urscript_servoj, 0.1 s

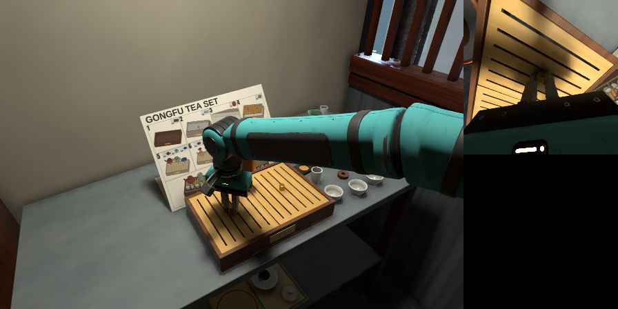R joints -20 -1 111 0 70 66, 591 197 867, 1 0 -100, 71 71 1, 15. Camera 76 397 1425, 76 -32 -57, -42 -90 -6
servoj([-0.3561, -0.0254, 1.9416, -0.0010, 1.2164, 1.1444])
rq_move(221)

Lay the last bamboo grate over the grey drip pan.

servoj([-0.3545, -0.0254, 1.9459, -0.0019, 1.2116, 1.1445])
rq_move(255)
